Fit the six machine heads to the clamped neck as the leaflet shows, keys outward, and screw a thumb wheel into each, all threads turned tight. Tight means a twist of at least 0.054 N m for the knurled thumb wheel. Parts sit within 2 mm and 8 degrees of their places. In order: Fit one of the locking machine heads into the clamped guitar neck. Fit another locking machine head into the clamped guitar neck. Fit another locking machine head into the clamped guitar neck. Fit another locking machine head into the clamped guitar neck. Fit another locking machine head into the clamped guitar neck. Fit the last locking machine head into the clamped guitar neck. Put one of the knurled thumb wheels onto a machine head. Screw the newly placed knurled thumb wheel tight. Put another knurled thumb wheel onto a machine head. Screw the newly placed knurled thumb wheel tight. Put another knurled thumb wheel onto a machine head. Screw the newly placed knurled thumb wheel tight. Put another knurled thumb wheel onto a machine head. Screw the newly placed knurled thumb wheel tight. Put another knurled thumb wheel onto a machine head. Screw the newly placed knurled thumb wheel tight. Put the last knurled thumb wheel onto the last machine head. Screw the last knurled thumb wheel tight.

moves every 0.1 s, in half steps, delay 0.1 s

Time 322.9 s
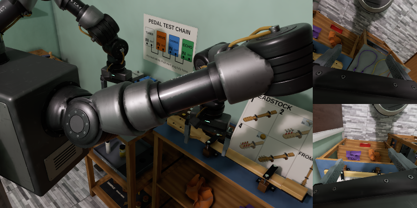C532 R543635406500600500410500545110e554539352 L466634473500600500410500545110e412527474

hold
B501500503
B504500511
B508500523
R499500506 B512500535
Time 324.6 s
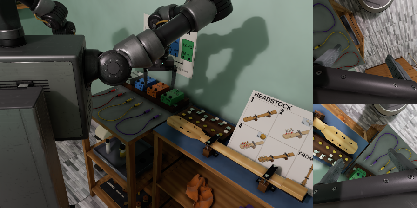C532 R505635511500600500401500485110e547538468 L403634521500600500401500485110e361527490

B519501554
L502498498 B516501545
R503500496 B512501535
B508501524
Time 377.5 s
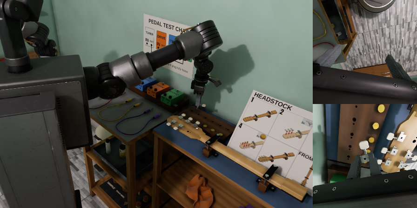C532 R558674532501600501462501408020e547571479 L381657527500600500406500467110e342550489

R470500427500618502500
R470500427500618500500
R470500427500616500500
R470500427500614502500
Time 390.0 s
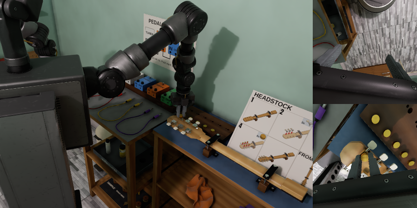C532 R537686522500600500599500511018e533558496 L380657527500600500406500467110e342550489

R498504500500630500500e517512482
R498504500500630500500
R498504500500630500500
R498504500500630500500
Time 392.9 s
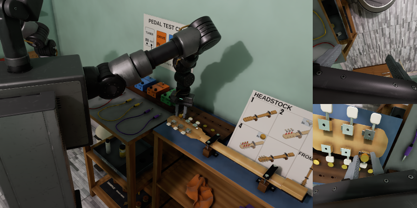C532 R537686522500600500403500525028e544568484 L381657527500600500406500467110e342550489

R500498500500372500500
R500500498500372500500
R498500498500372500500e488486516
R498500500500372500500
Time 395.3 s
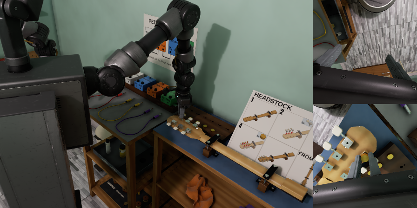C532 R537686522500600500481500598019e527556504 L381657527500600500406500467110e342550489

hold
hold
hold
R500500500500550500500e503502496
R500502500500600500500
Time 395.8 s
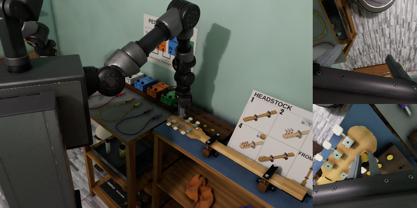C532 R537686522500600500482500598018e527556504 L381657527500600500406500467110e342550489

R500502500500626500500
R500500500502628500500
R500500500502628500500e517506480
R498500500500628500500
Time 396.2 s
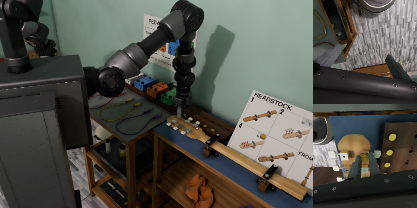C532 R537686522500600500563500578018e530557500 L381657527500600500406500467110e342550489

R498500500500628500500
R498500500500630500500
R500500500500628500500e516508484
R500500500500628500500
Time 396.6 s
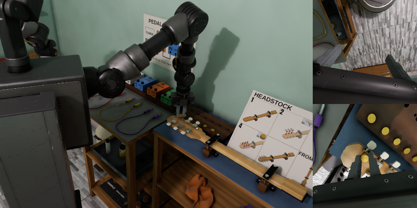C532 R537686522500600500600500499018e534559496 L381657527500600500406500467110e342550489

R498500500500628500500
R498500500500628500500
R498500500500626500500e512510484
R500500500500630500500
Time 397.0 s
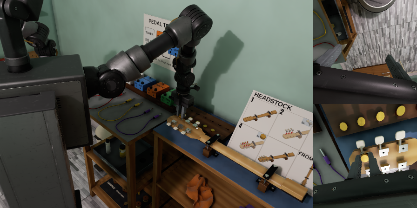C532 R537686522500600500562500422018e537561492 L381657527500600500406500467110e342550489

R498500500500630500500
R498500500500630500500
R498502500500628500500e512510488
R500502500500628500500
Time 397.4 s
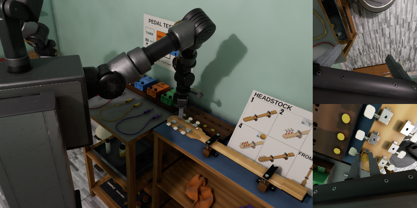C532 R537686522500600500477500403018e540563489 L381657527500600500406500467110e342550489

R498502500500628500500
R498502500500628500500
R500502500500628500500
R500502500502626500500e510510489
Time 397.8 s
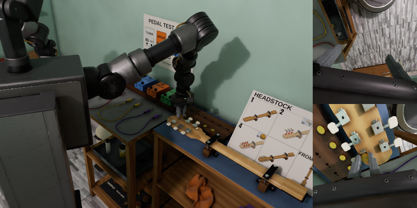C532 R537686522501600500410500457018e542566486 L380657527500600500406500467110e342550489

R500502500502628500500
R500502500500620500500
R500502500500578502500
R500502500500532500500
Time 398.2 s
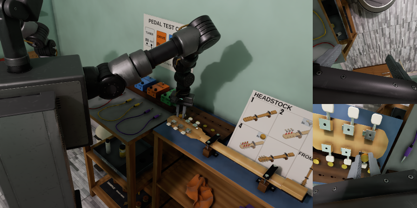C532 R537686522500600500408501539018e544568484 L380657527500600500406500467110e342550489

hold
hold
hold
R500502500500498500510
R500502500500498500509
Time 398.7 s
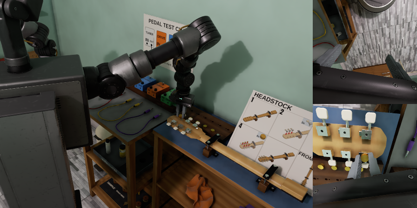C532 R537686522500600500411500545018e545568483 L380657527500600500406500467110e342550489

hold
hold
R500498500500474500500
R498498500500426500500
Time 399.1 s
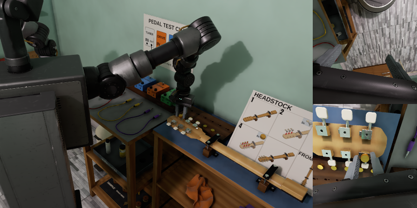C532 R537687522500600500410500544027e545569483 L381657527500600500406500467110e342550489

R498498500500388500500
R500500500500374500500e488484514
R500500498500372500500
R500498498500372500500
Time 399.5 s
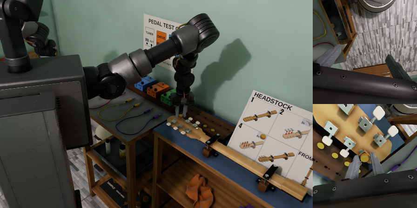C532 R537687522500600500405500470027e543567485 L380657527500600500406500467110e342550489

R498498498500370500500
R500498500500372500500
R500500500500372500500e485486518
R500500500500372500500
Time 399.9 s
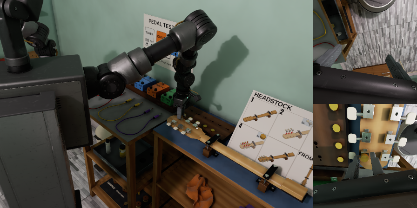C532 R537686522500600500464500407027e541564488 L381657527500600500406500467110e342550489

R498500500500370500500
R498498500500372500500
R500498500500372500500
R500498500500374500500e483488520
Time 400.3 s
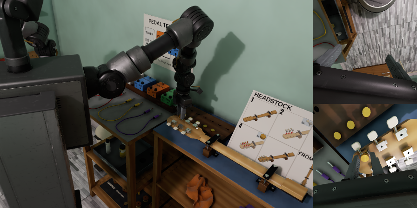C532 R537686522500600500551500414027e538562491 L381657527500600500406500467110e342550489

R500500500500372500500
R500500500500372500500
R500500500500370500500
R500498498500372500500e481488519
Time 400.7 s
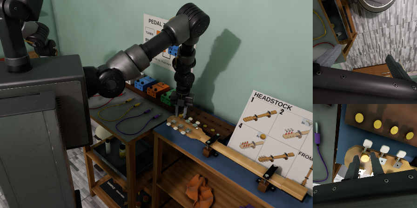C532 R537686522500600500599500486027e535560495 L380657527500600500406500467110e342550489

R500498498500372500500
R500498500500374500500
R500500500500372500500e481492519
R500500500500370500500
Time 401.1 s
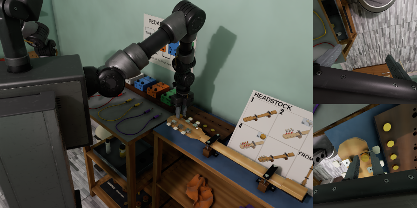C532 R537686522501600500573500568027e532558499 L380657527500600500406500467110e342550489

R500500500500372502495
R498498500500374502500e481494521
R500498500500400500495
R498498498500446500495
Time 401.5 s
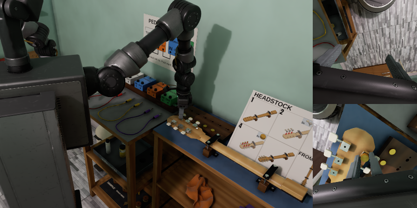C532 R537686522500600500494500600021e528557503 L381657527500600500406500467110e342550489

R498500500500484500500
R500500500500498500495
hold
hold
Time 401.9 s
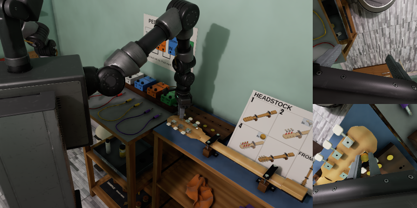C532 R537686522500600500479500598018e526556504 L381657527500600500406500467110e342550489

hold
R500500500500550500500
R500500500500600500500
R498500500502628500500
R498500500502628500500e517506480
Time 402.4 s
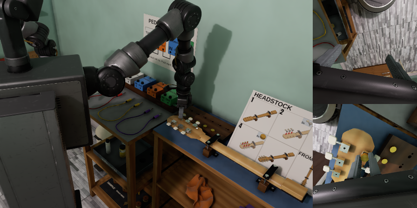C532 R537686522500600500523500597018e528557503 L380657527500600500406500467110e342550489

R498500500500628500500
R498502500500628500500
R498502500500628500500
R500502500500630500500
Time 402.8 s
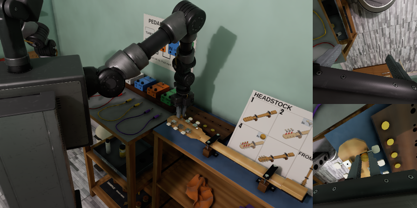C532 R537686522501600500590500543018e532558498 L380657527500600500406500467110e342550489

R500502500500628500500e516508484
R500502500500628500500
R500502500500630500500
R500502500500630500500
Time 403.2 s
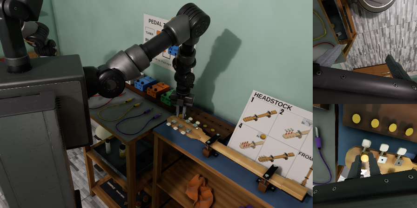C532 R537686522500600500590500456018e535560495 L380657527500600500406500467110e342550489

R500502500500628500500e512510486
R500502500500628500500
R500502500500626500500
R500502500500626498500
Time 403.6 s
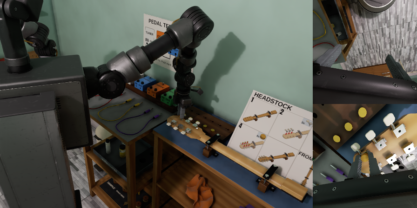C532 R537686522500600500522500402018e538562491 L380657527500600500406500467110e342550489

R500502500500628500500
R500502500500628500500e512512488
R500502500500630500500
R500502500500628500500
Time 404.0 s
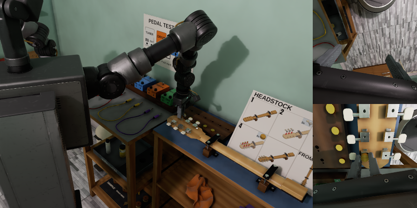C532 R537686522500600500437500422018e541565487 L381657527500600500406500467110e342550489

R500502500500628500500
R500502498500630500500
R500502498500630500500e510510489
R498502498500620500500
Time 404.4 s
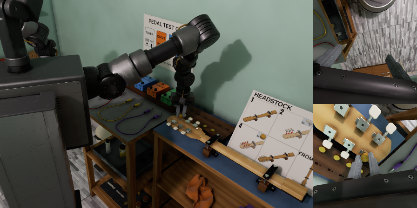C532 R537686522500600500400500500018e544567485 L381657527500600500406500467110e342550489

R498502500500578500500
R498502500500532500500
hold
hold
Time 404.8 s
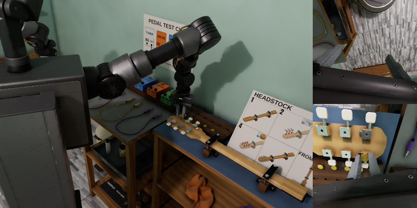C532 R537686522500600500411500545018e545569483 L381657527500600500406500467110e342550489

R498502500500500500510
R498502500500500500509
hold
hold
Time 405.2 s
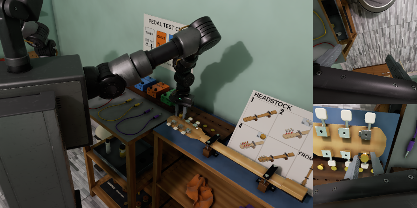C532 R537687522500600500411500545027e545569483 L381657527500600500406500467110e342550489

R500498498500490500500
R500498498500450500500
R500500500500404500500
R500500500500378500500
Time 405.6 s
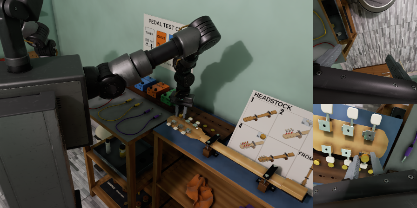C532 R537687522500600500403500525027e545568484 L381657527500600500406500467110e342550489

R500500500500372500500e488486514
R500498500500372500500
R500498500500372500500
R500498498500372500500
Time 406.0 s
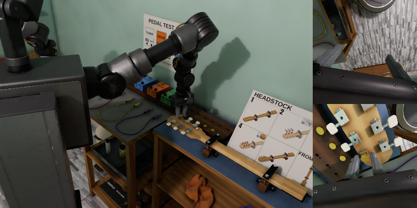C532 R537687522500600500420500441027e542566486 L381657527500600500406500467110e342550489

R500500500500370500500e485486518
R500500500500372500500
R498498500500372500500
R498498500500372500500
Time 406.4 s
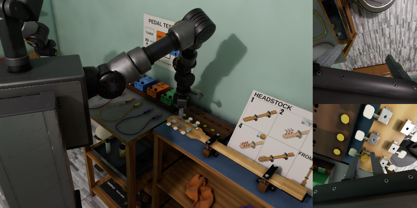C532 R537687522500600500497500400027e540563489 L381657527500600500406500467110e342550489

R500498500500372500500
R500500498500372500500e483488520
R500500500500372500500
R498500500500374500500
